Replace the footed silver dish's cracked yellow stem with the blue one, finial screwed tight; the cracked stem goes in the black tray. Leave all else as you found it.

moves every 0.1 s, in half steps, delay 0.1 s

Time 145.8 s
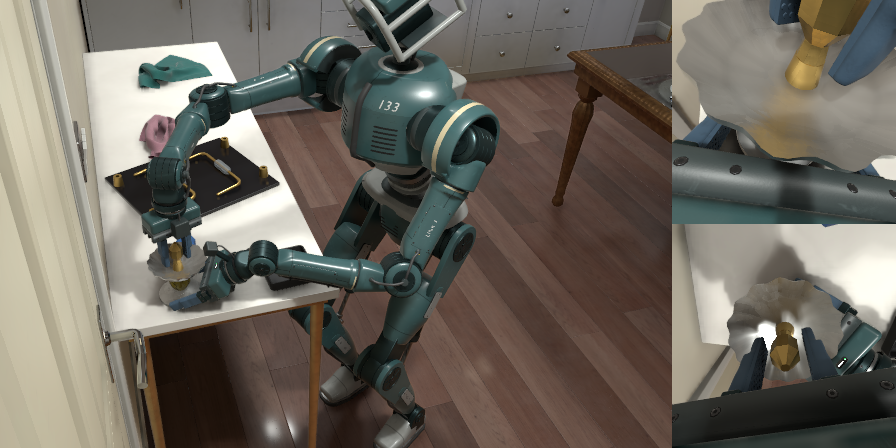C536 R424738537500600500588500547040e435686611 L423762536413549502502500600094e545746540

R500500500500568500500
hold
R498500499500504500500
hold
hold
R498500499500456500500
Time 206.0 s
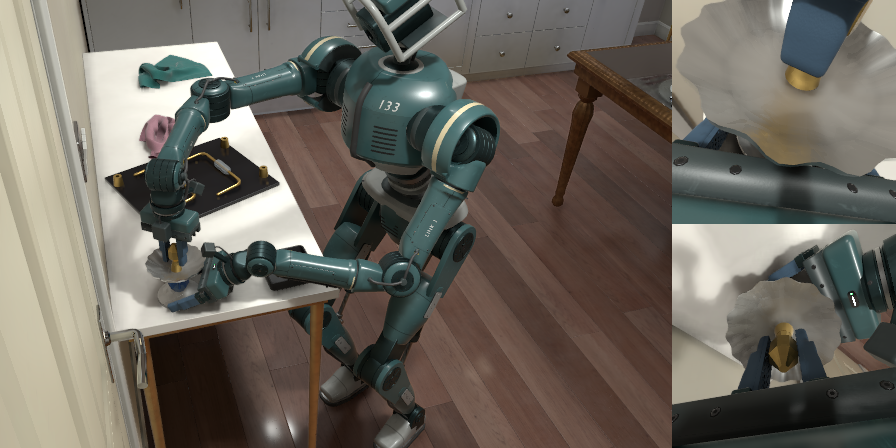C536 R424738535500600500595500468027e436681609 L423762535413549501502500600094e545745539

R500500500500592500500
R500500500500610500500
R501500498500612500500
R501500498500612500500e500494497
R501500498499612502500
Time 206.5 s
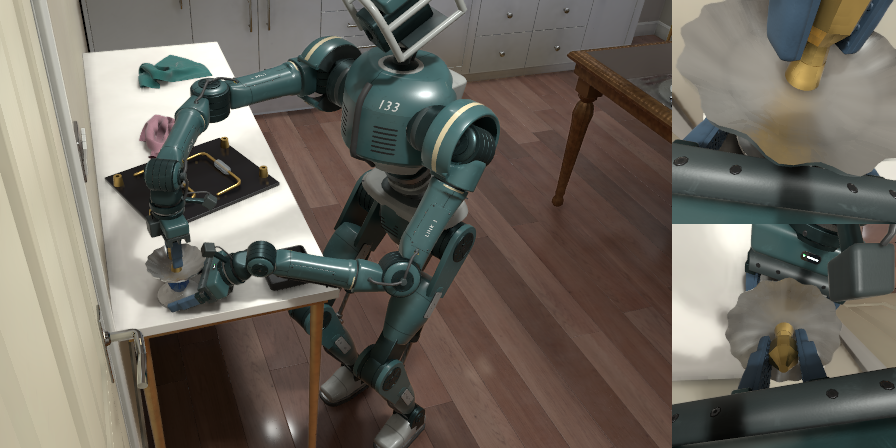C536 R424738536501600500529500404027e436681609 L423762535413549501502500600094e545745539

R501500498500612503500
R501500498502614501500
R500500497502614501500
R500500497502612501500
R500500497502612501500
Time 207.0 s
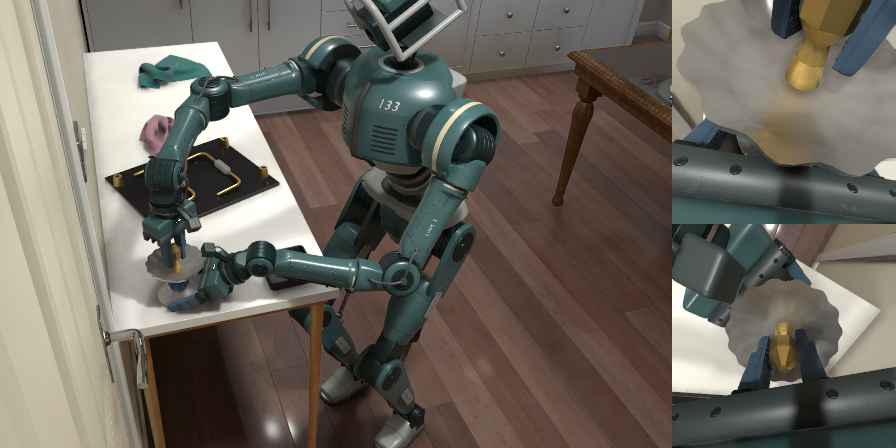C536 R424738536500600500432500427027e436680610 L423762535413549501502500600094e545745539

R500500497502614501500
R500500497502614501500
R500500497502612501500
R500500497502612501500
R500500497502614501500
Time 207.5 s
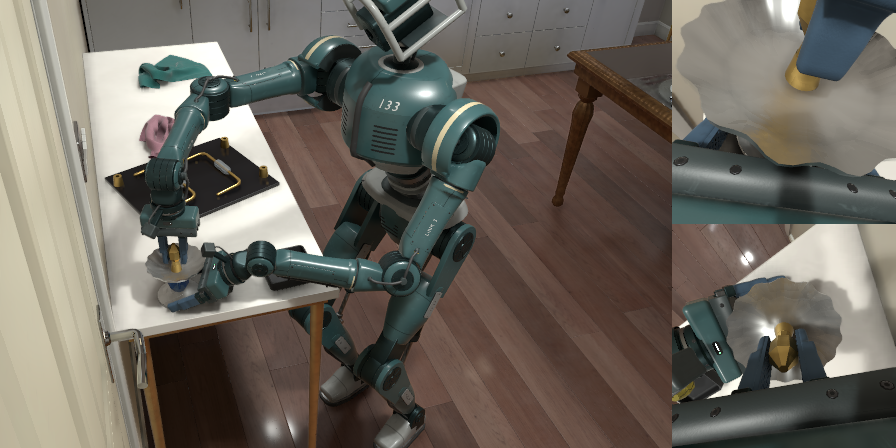C536 R424738536500600500402500521027e436680610 L423762535413549501501500600094e545745539

R500500497502614501500
R498500496502612501500
R498500496502612501500e506490495
R498500496502614501500
R498500499502614501500
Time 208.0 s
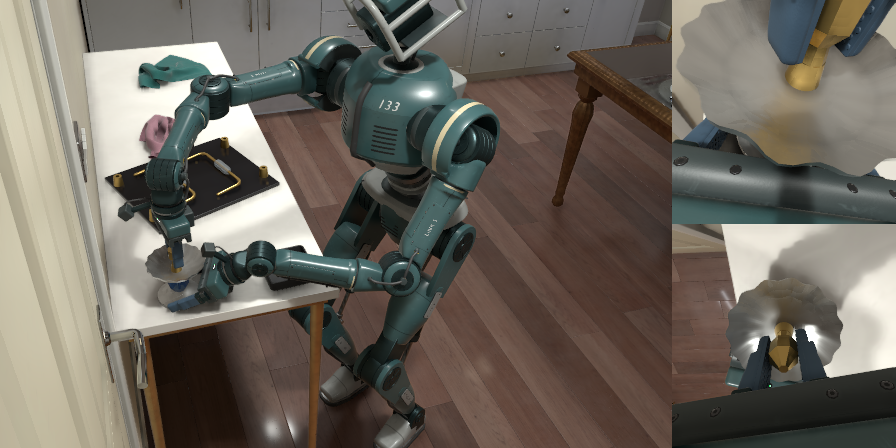C536 R424738536500600499469501595027e436679610 L423762535413549501501500600094e544745539

R498500499502614501500
R498500499502614501500
R498500499502612501500
R498500499502612501500
R498500499503614500500
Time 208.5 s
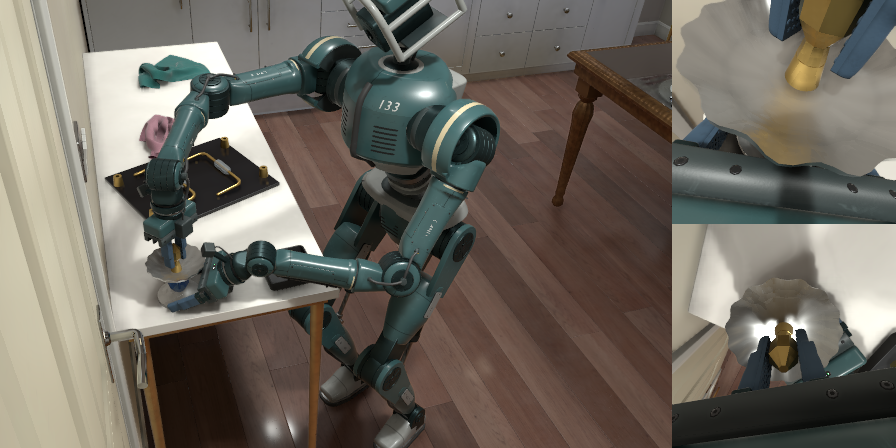C536 R424738535500600499567501575027e436679610 L423762535413549501501500600094e544745539

R498500499503614500500
R498500499503604500513
R500500500503566500500
R500500500501526498500
hold
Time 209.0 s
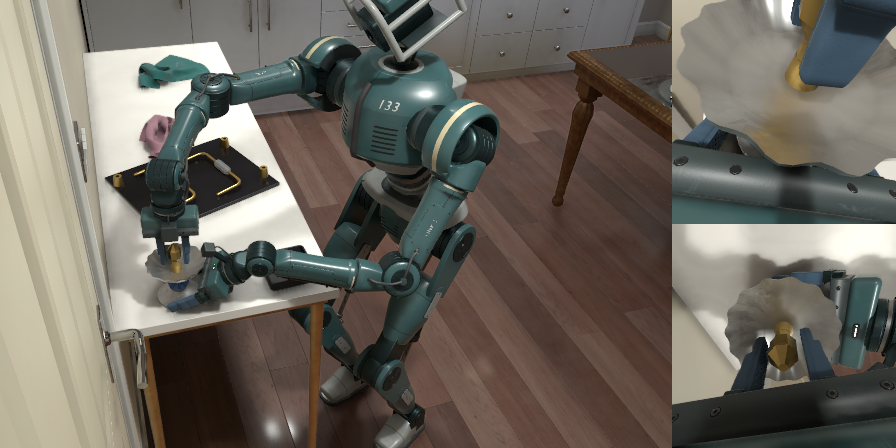C536 R424738535500600500599500512040e436678609 L423762535413549501501500600094e544745539

R497502500500500500500
hold
R500502500
hold
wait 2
R497500500500454500500
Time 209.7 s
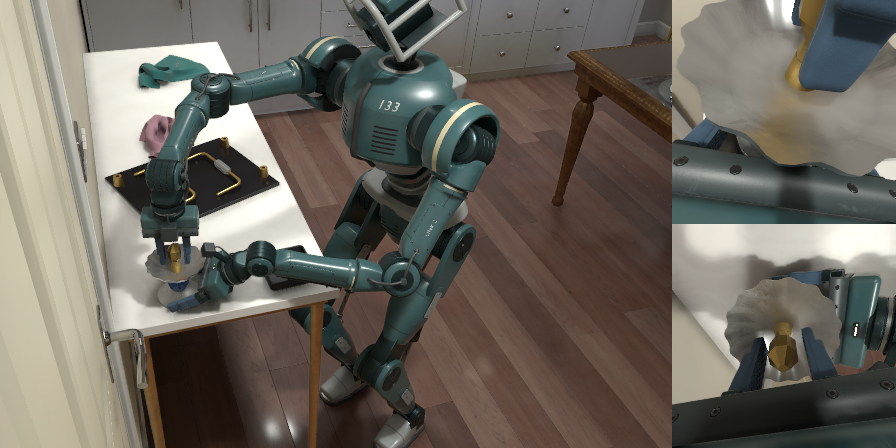C536 R424738535500600500599500512040e436678609 L423762535413549501501500600094e544745539

R498500499500408500500
R500502500501390498500
R500502500501388498500
R500502500500388500500
R500500500500388500500
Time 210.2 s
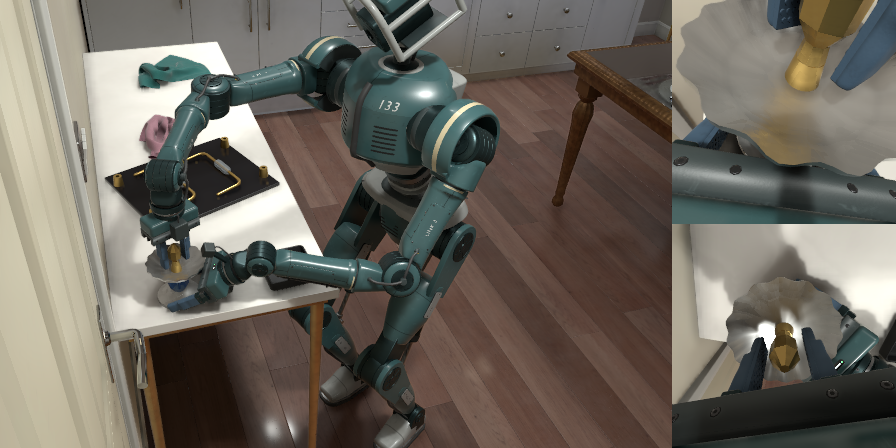C536 R424739535500600500557500582040e436679609 L423762535413549501501500600094e544745539

R500500500500386500500
R498500499500386500500
R498500499500388500500
R498500499501388498500
R500502500501386498500
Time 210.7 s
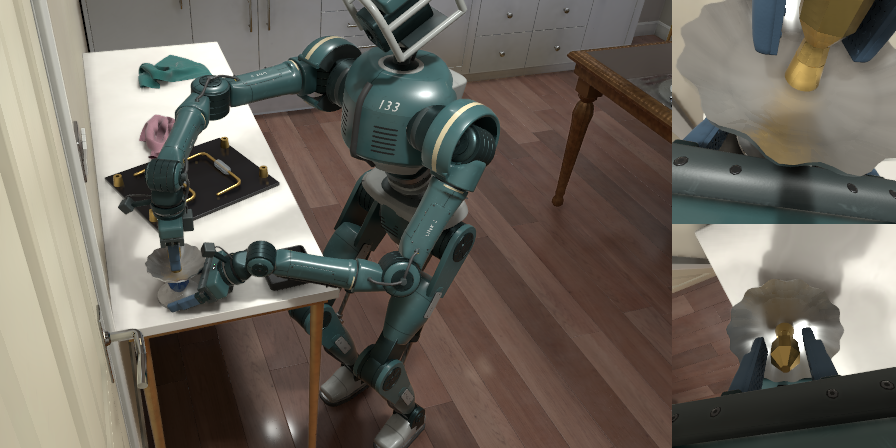C536 R424738535500600500458500591040e436680609 L423762535413549501501500600094e544745539

R500502500498386499500
R498500499498388499500
R498500499500388500500
R500502500500386500500
R500502500501386498500
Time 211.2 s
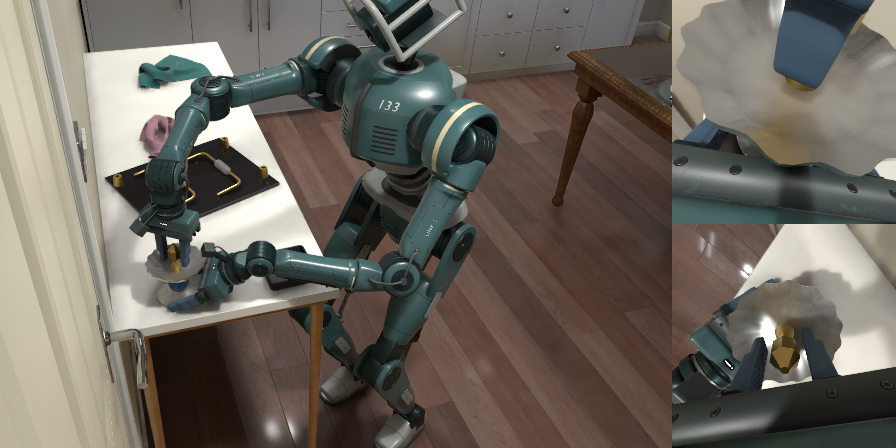C536 R424738535500600500400500510040e436680609 L423762535413549501501500600094e544745539

R497500500501388498500
R498500499500388500500
R500502500500386500500
R500502500501386498500
R500500500501388498500
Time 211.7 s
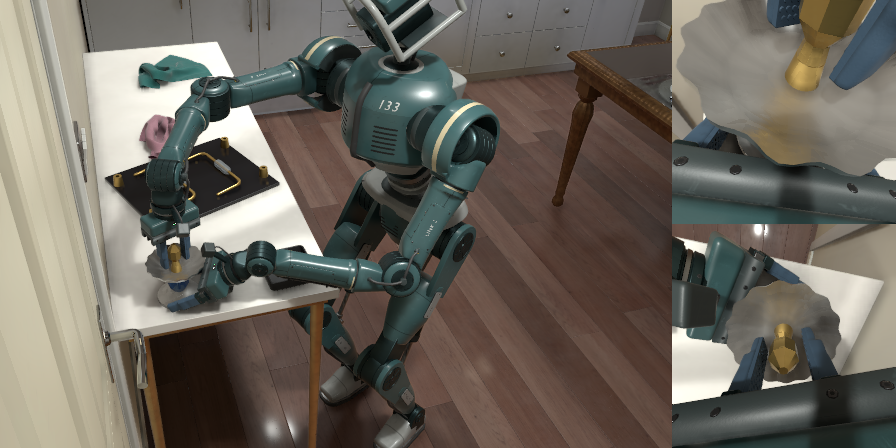C536 R424739535500600500442500419040e436681609 L423762535413549501502500600094e544745539

R500500500500388497500
R499502502498386499500
R497502500500386500500
R498500499500388500500
R500500497501388498500
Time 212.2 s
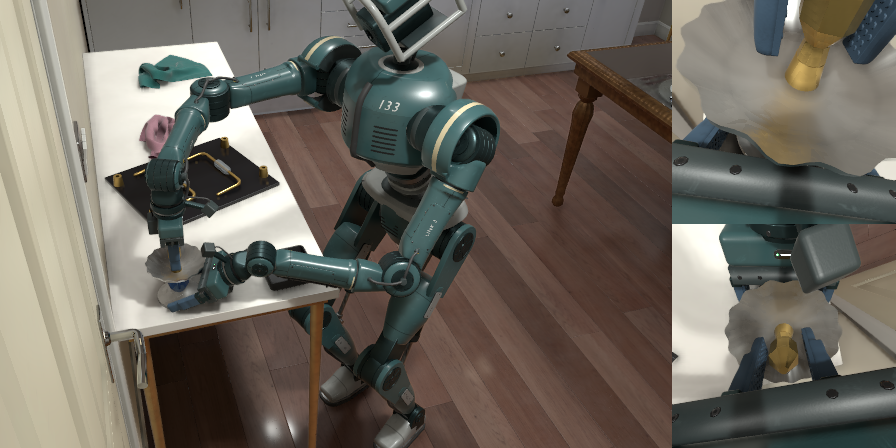C536 R424739535500600500541500409040e436681609 L423762535413549501502500600094e544745539

R500500500501388498500
R500500500500396500460
R499502502500432500500
R498502499500472500500
hold
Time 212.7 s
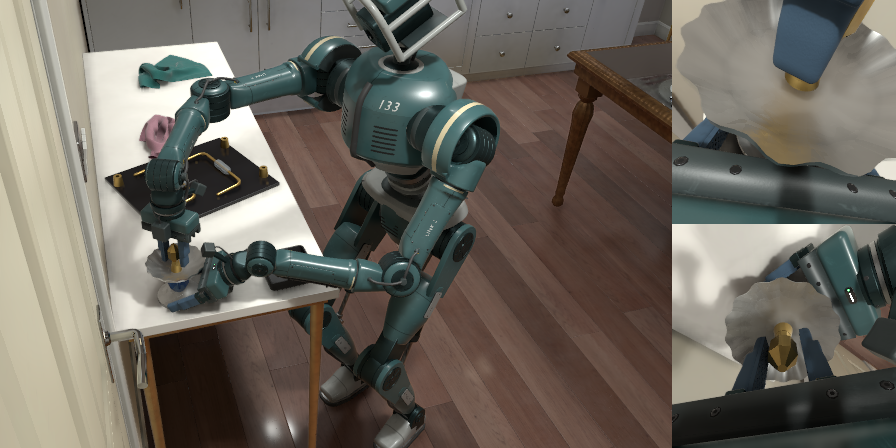C536 R424738536500600500595500467028e436681609 L423762535413549501502500600094e545745539

hold
hold
hold
R501500498500548500500
R501500498500594500500
R501500498500612500500
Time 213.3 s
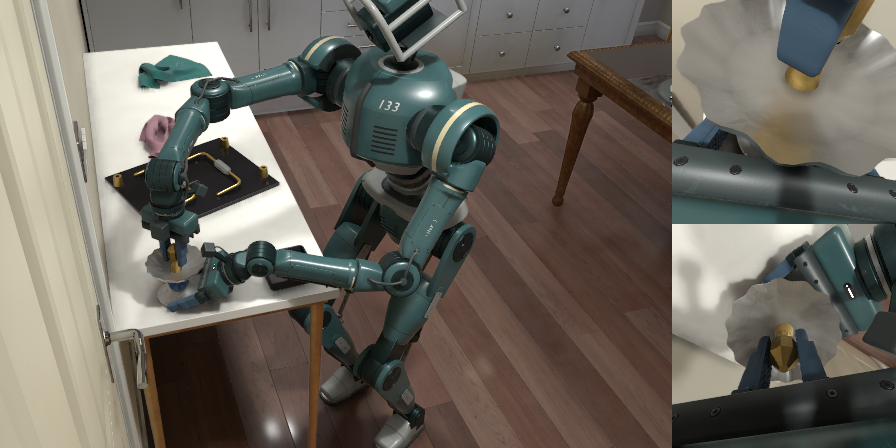C536 R424739536500600500579500439027e436681609 L423762535413549501502500600094e545745539

R501500498500612500500
R501500498500614500500e498492499
R501500498500614503500
R501500498502614501500
R501502498502612501500
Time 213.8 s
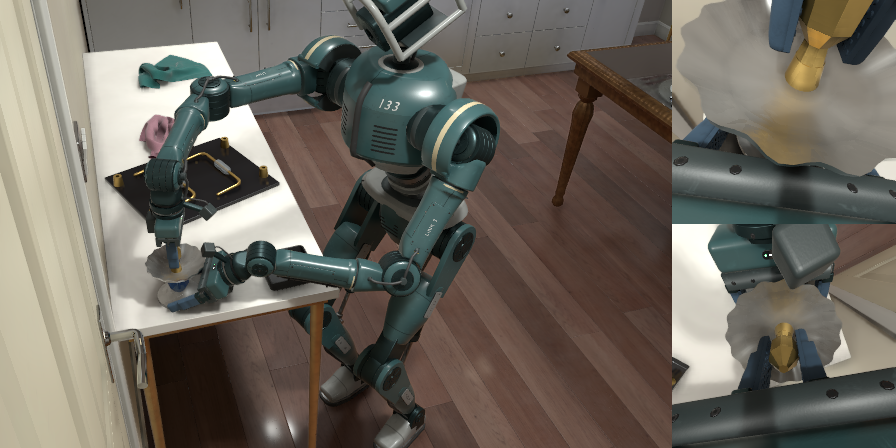C536 R424739536500600500488500401027e436680610 L423762535413549501502500600094e545745539

R501500498502612501500
R500500497502614501500
R500500497502614501500
R500502497502612501500
R500502497502612501500
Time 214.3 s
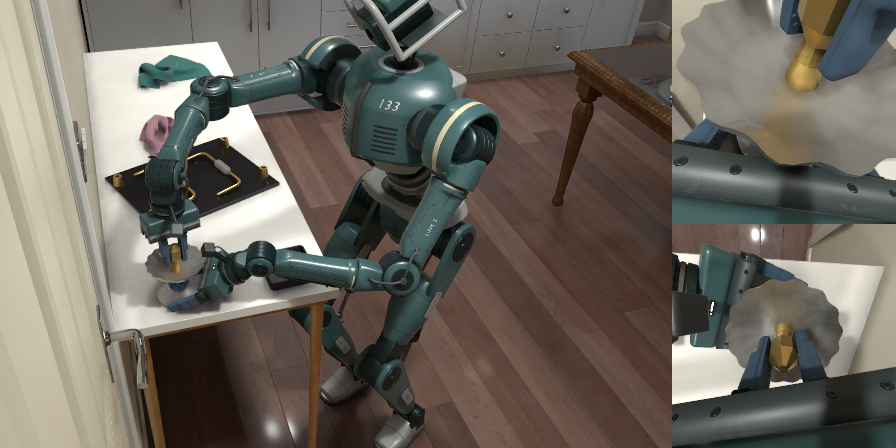C536 R424739536500600500408500460027e436680610 L423762535413549501502500600094e545745539

R500502497502614501500
R500502497502614501500
R500502497502614501500
R500502497502612501500
R500502497502612501500
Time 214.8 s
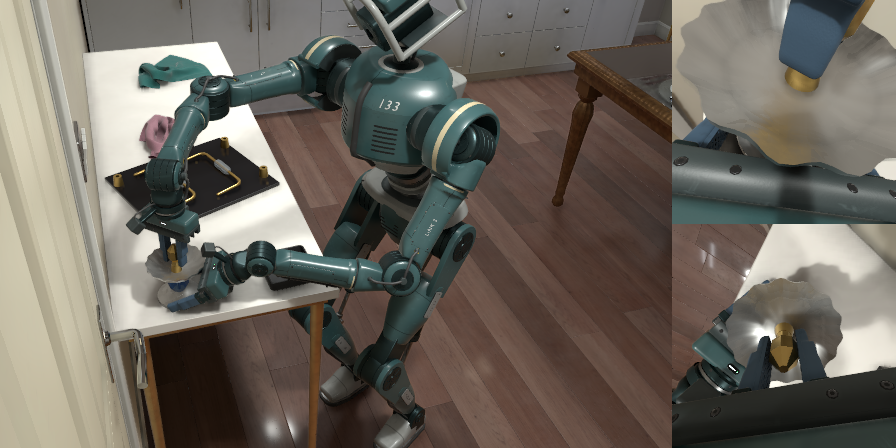C536 R424739536500600499419501559027e436680610 L423762535413549501502500600094e545745539

R500502497502614501500
R500502497502614501500
R500502497502614501500
R500502497502614501500
R498502499502612501500e503492495
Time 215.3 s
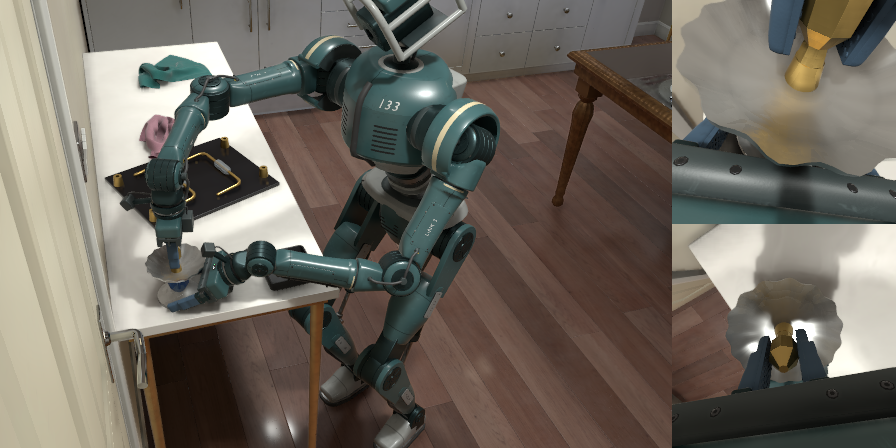C536 R424739536500600499511501599027e436680610 L423762535413549501502500600094e545745539

R498502499502612501500
R498502499503614500500
R498502499503614500500
R498502499503612500500
R498502499503604500513
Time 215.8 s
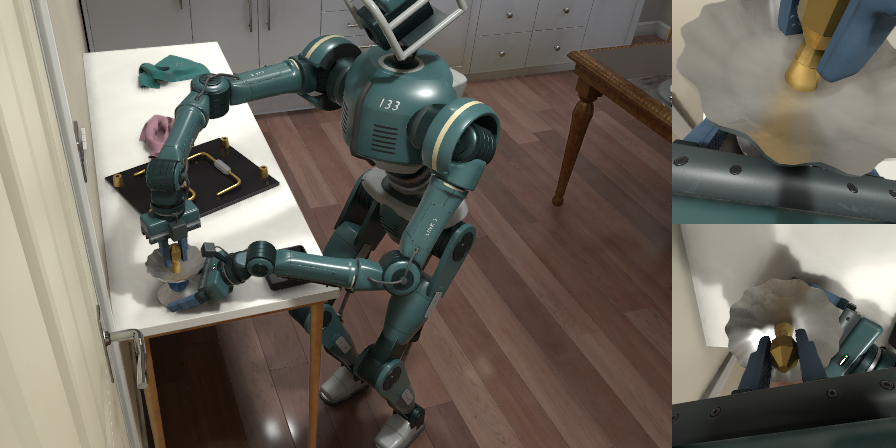C536 R424739535500600499591500541027e436679609 L423762535413549501502500600094e545744539

R500502500501568498500
hold
R500500500500504500500
R498500499502500501500
hold
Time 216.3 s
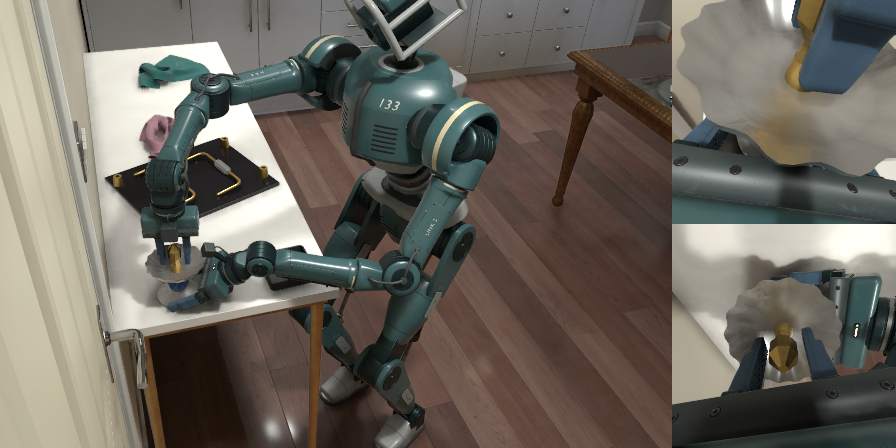C536 R424739535500600500599500512040e436678609 L423762535413549501502500600094e545744539

hold
hold
hold
R500500500500470500500
R500500500500438500500
R500502500501412498500
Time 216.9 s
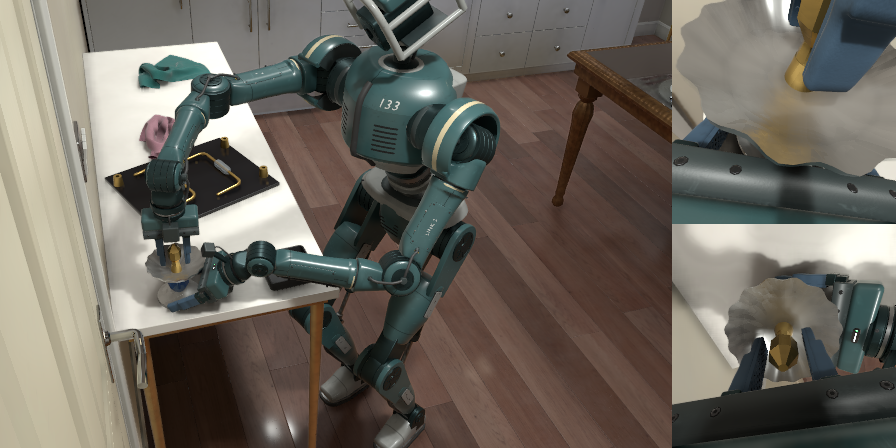C536 R424739535499600500594500533040e436678609 L423762535413549501502500600094e545744539

R500502500501396498500
R498500499498388499500
R497500500498386499500
R497502500500386500500
R500502500500388500500
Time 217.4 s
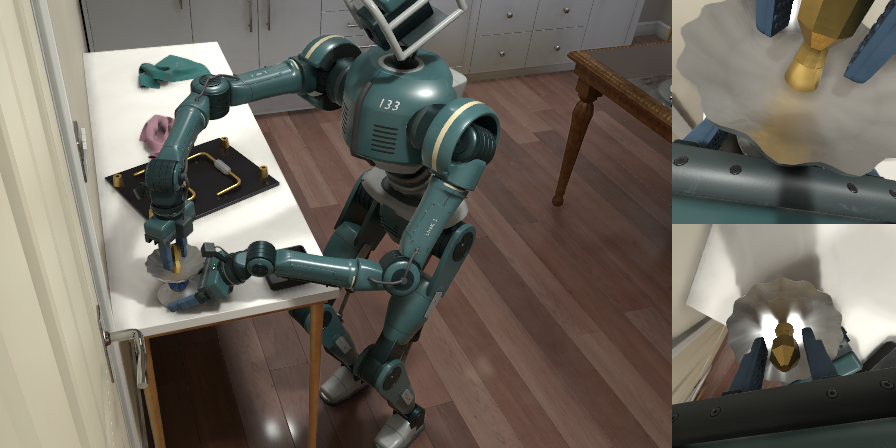C536 R424739535500600500522500598040e436679609 L423762535413549501502500600094e545744539

R500500500501388498500
R500500500501388498500
R498502499500386500500
R498502499498386499500
R500500500498388499500
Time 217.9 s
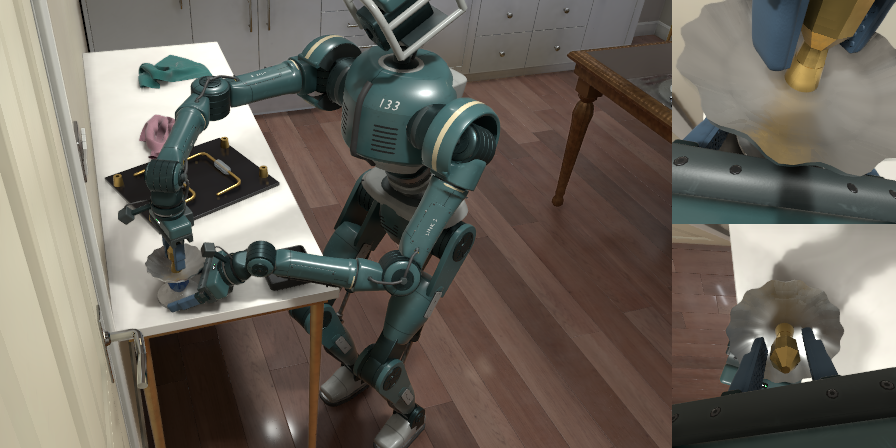C536 R424739535500600500427500568040e436680609 L423762535413549501502500600094e545744539

R500500500500388500500
R498502499500386500500
R498502499500386500500
R500500500500388500500
R500500500501388498500
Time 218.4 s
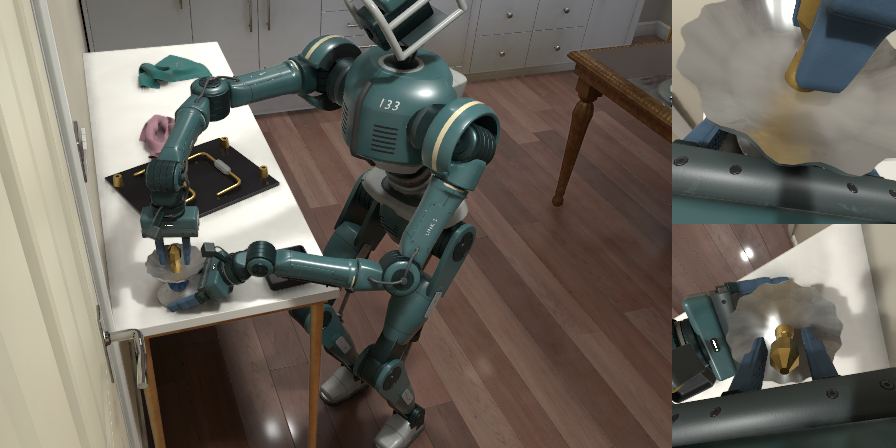C536 R424739535500600500404500472040e436680609 L423762535413549501502500600094e545744539

R498502499501388498500
R500502500500386500500
R500500500498386499500
R498500499501390498500
R497500500501404498500
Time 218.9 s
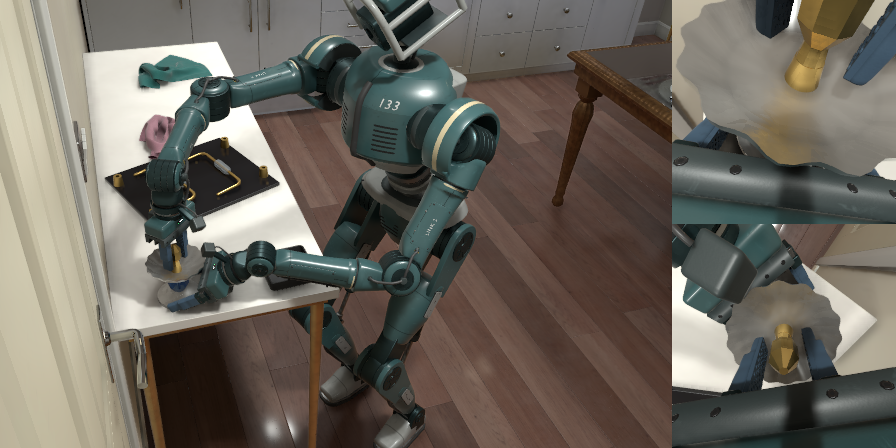C536 R424739535500600500475500403040e436681609 L423762535413549501502500600094e545744539

R500500500500422500460
R500500500500454500500
R500502500500482500500
hold
hold
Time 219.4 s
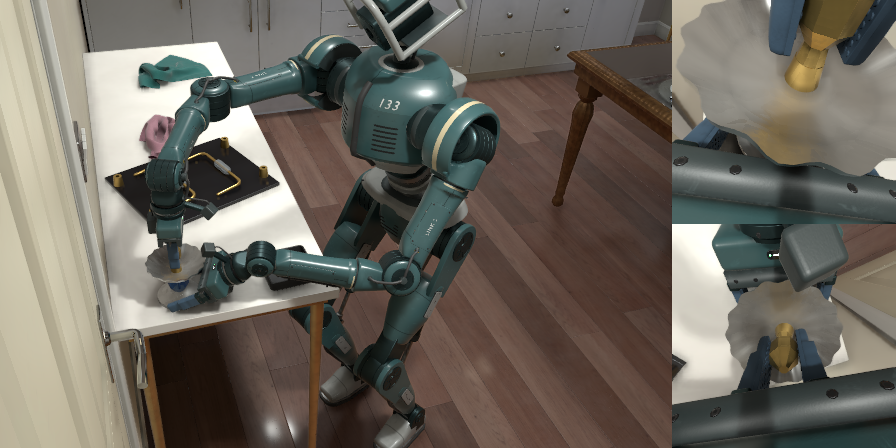C536 R424739536500600500513500401027e436681609 L423762535413549501502500600094e545744539

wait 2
R500502497500526500500
R500502497500554500500
R500502497500582500500
R500502497500602500500
R500502497499612502500
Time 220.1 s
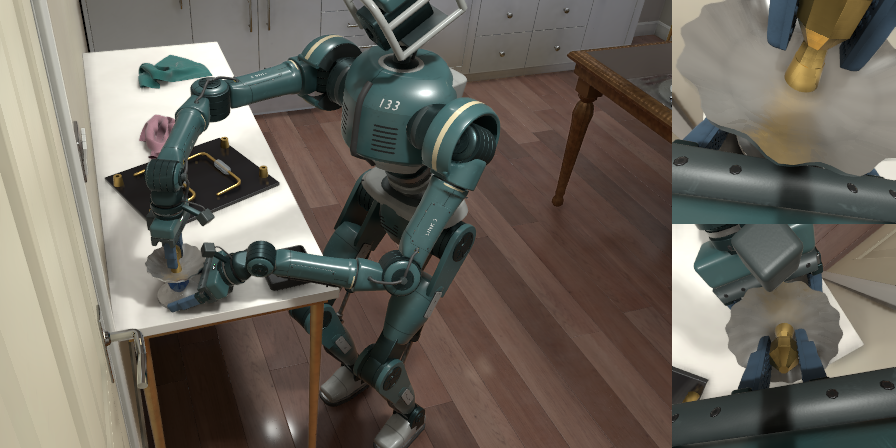C536 R424739536500600500469500405027e436681609 L423762535413549501502500600094e545744539

R500502497499614502500
R500502497499614502500
R498502499499614502500
R498502499500616503500e498492499
R498502499500616503500
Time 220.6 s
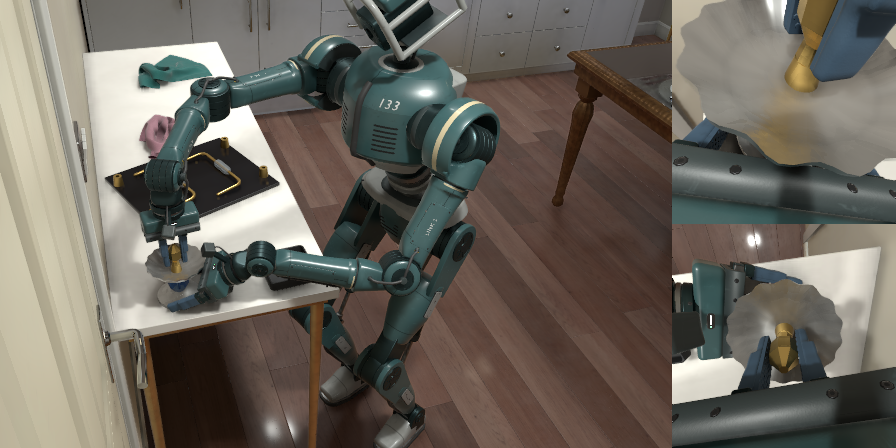C536 R424739535501600500403501477027e436680609 L423762535413549502502500600094e545744539

R500502497502616501500
R500502500500618500500
R502502501499618502500
R503502502500618500500
R503502500502618501500
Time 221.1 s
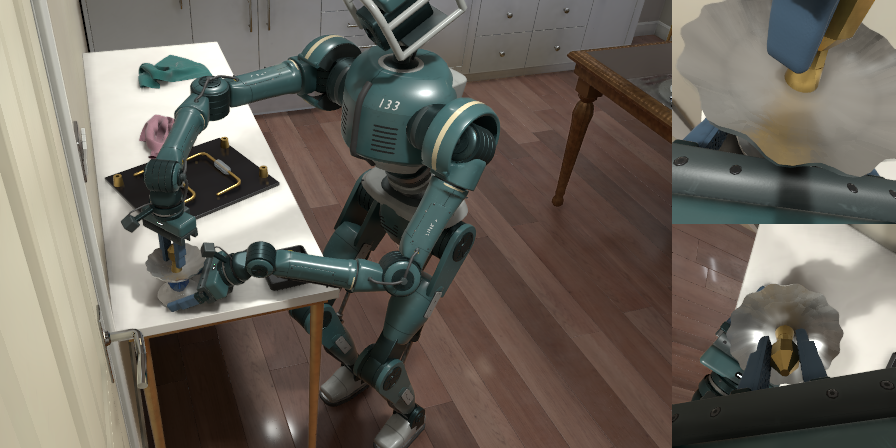C536 R423739535500600500431500573028e436680610 L423762535413549503504500600094e545744538

R501502498502618501500
R502502497500618500500
R504502498500618500500
R505502496502616501500
R503502495502612501500
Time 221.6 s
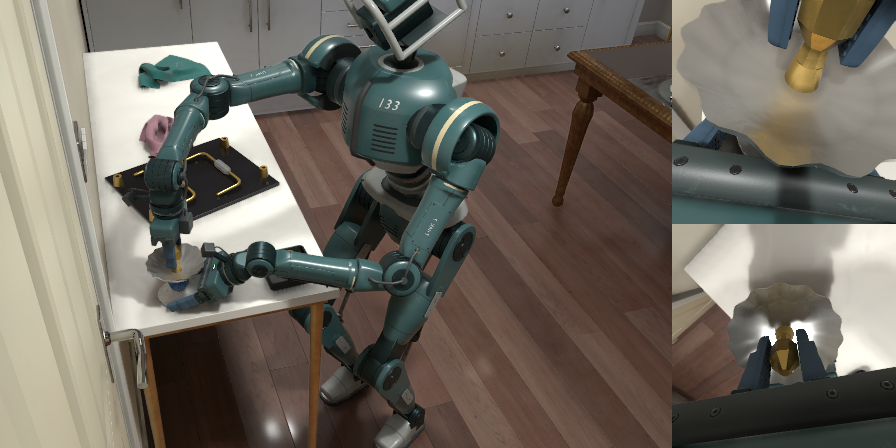C536 R423739536500600500528500596028e436680610 L423762535413549503503500600094e545744538

R501502496500596500500
R501502496500574500500
R499502494500544500500
hold
hold
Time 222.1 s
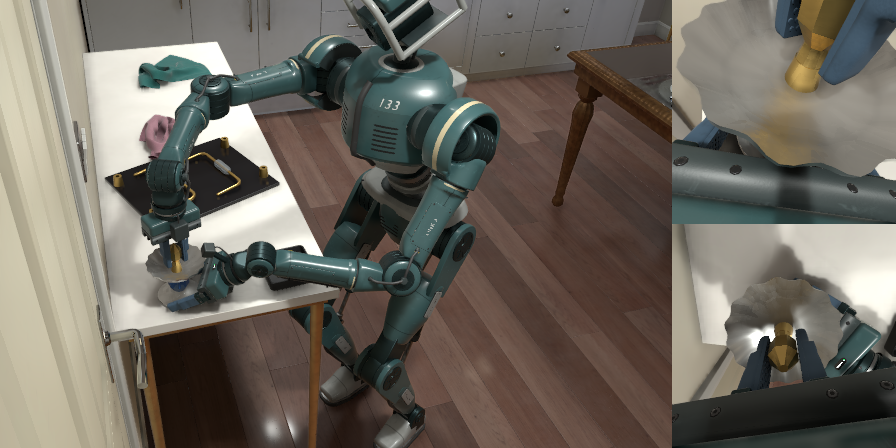C536 R424739536500600500579500562027e436679609 L423762535413549503503500600094e545744538

R497502498500504500523
hold
hold
hold
R500500500
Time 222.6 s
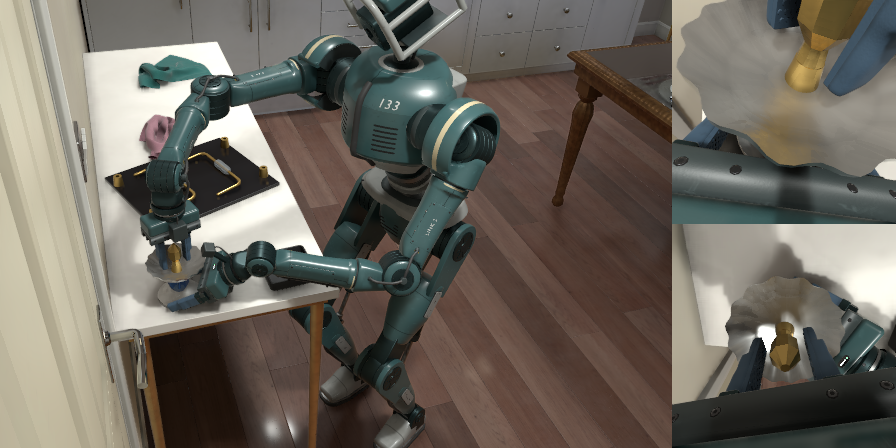C536 R424739535500600500580500560050e436679609 L423762535413549502502500600094e545744539

hold
R500498500
R500492500
R497480500
R497460500
R499442502
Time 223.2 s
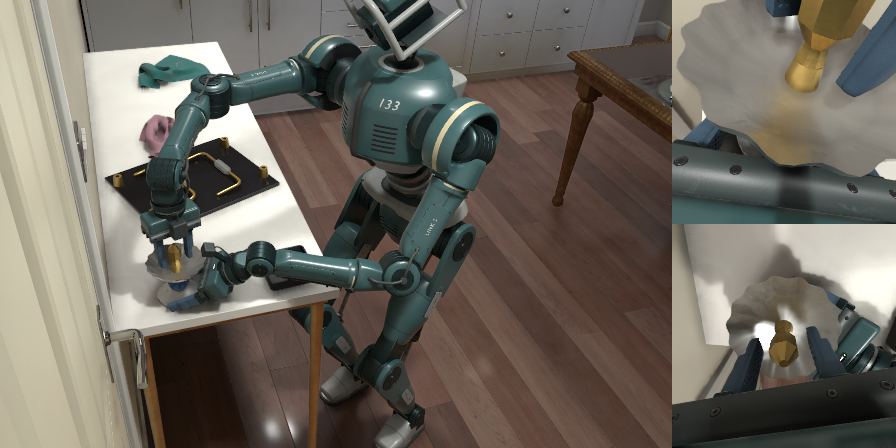C536 R424736535500600500580500560050e436677609 L423762535413549502502500600094e545744539

R506430519501496498500e492456519
R514426539501490498500 L500508500
R521436561500482500500 L497506498
R527448573500478500500 L489502495
R525462569501480498500 L473500486
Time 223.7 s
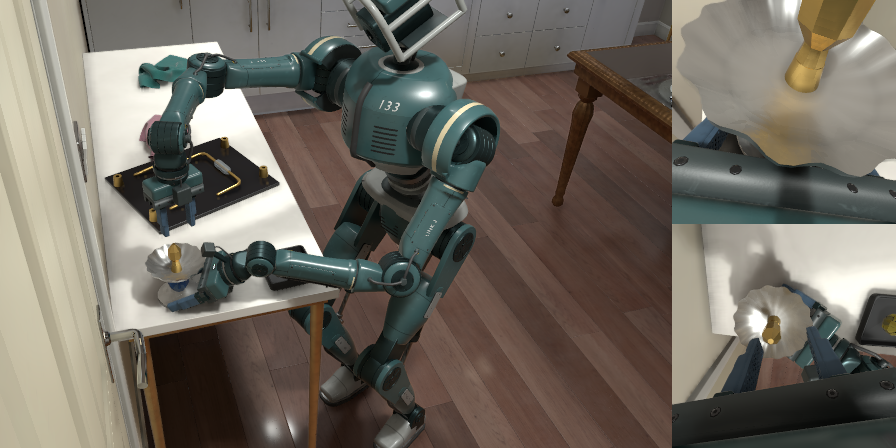C536 R428718545499600500574501567050e430667622 L422762535413550502502500600094e544744539

R520470555501484498500 L459500479
R514480536501490498500 L452500474
R507488522501494498500 L452500474
R503496510 L457500475
L463500479
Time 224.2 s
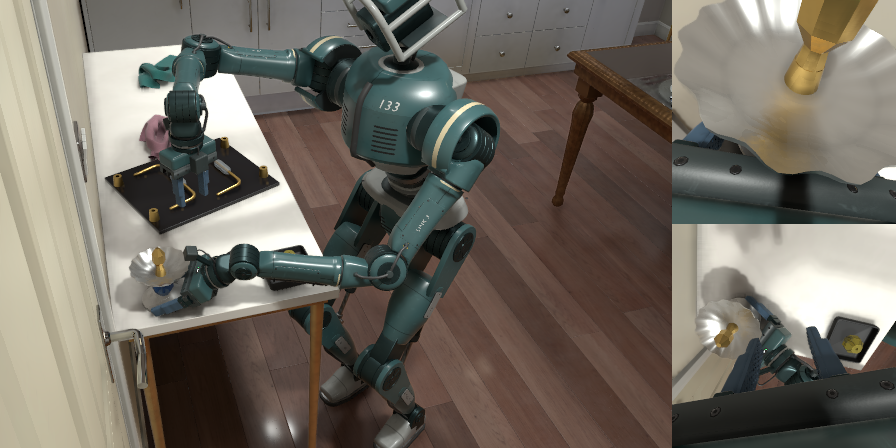C536 R432711556500600500566500575050e427664631 L412762530414550502502500600094e533737537

L474502484
L481502489
L487502494
hold
hold
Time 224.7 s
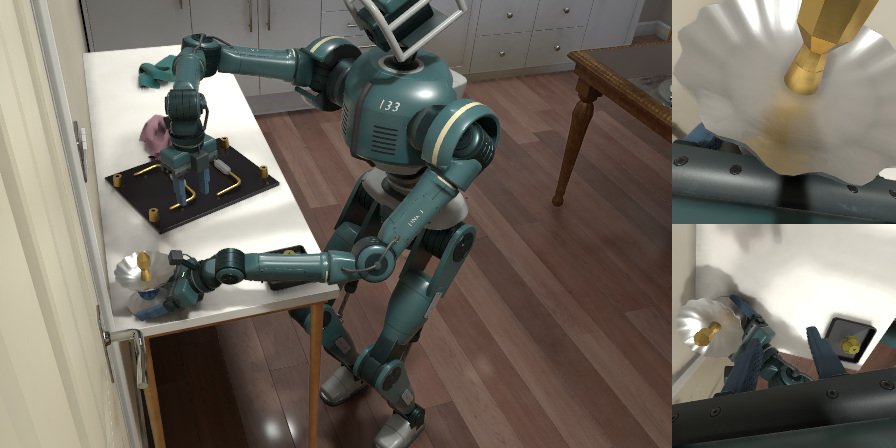C536 R432711556500600500566500575050e427664631 L408762527414550502502500600094e529733537

hold
L497502498500500500516
hold
hold
hold
hold
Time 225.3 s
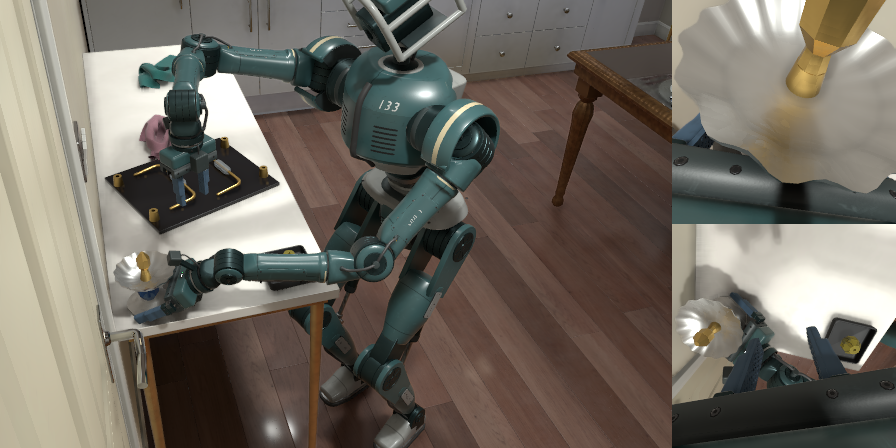C536 R432711556500600500566500575050e427664631 L407762527414550502502500600110e529733537

hold
L503500500
L510496500
L524490500
L542484500
L562482499
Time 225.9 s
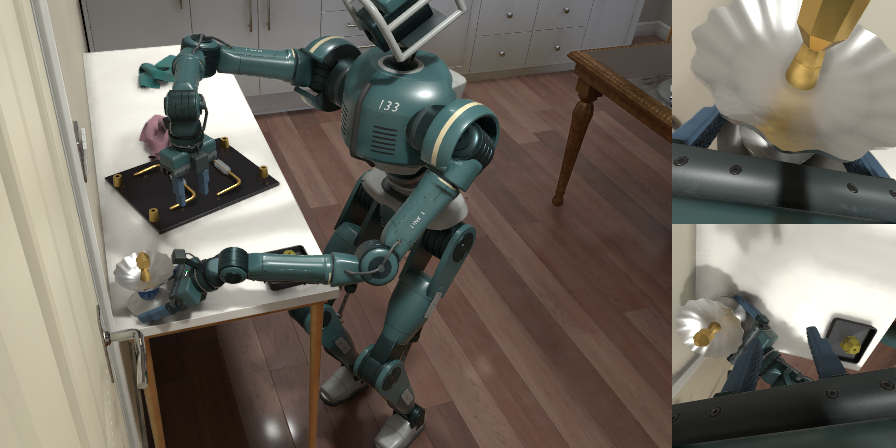C536 R432711556500600500566500575050e427664631 L412760527414550502502500600110e534737535

L579480499
L587472498501500496500
L587462498500500490500
L583454497500502486500
L577448498501502481500
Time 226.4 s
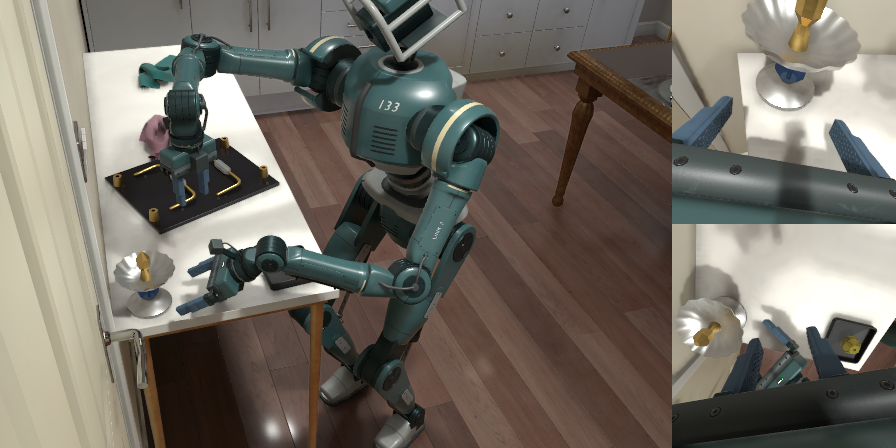C536 R432711556500600500566500575050e427664631 L434751527417556502502500600110e552743529

L566450497499500480500
L553456498500500483500
L539468500499500487500
L524478500500500490500
L513490499
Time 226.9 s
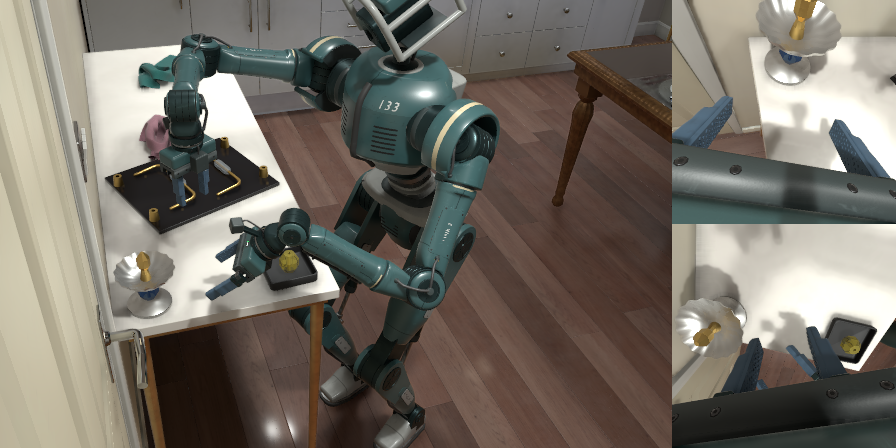C536 R432711556500600500566500575050e427664631 L447741526425566501502500600110e555740523

hold
hold
L500500500
hold
hold
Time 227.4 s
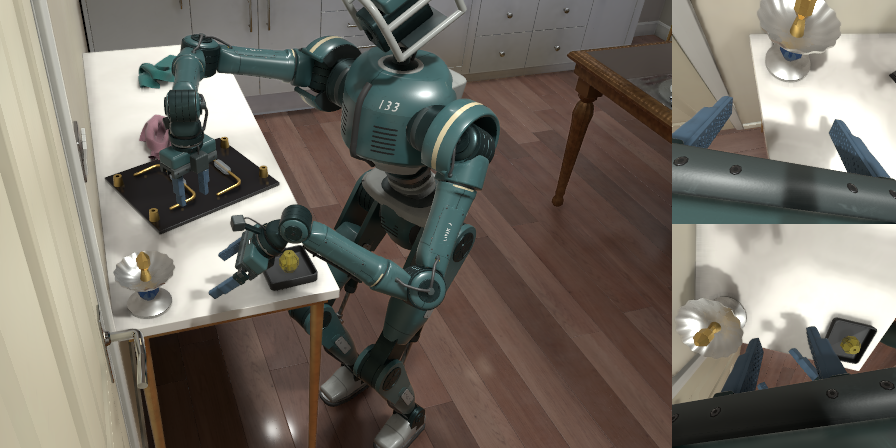C536 R432711556500600500566500575050e427664631 L448741526426567501502500600110e555739523

hold
hold
hold
hold
hold
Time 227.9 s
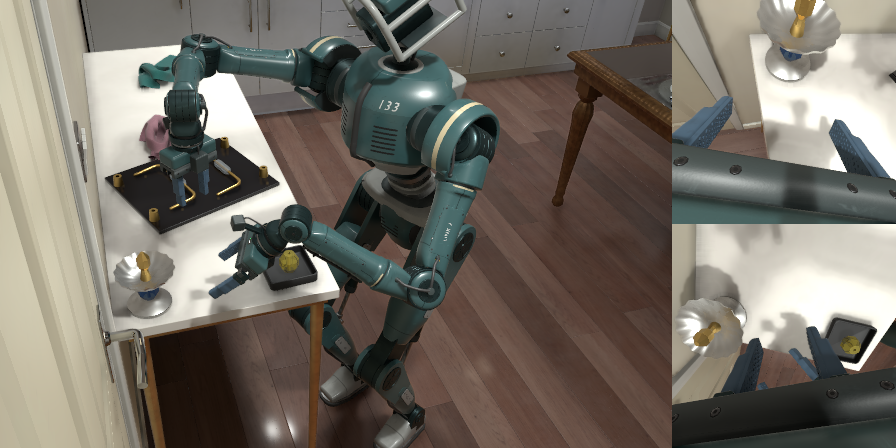C536 R432711556500600500566500575050e427664631 L448741526426567501502500600110e555739523

done
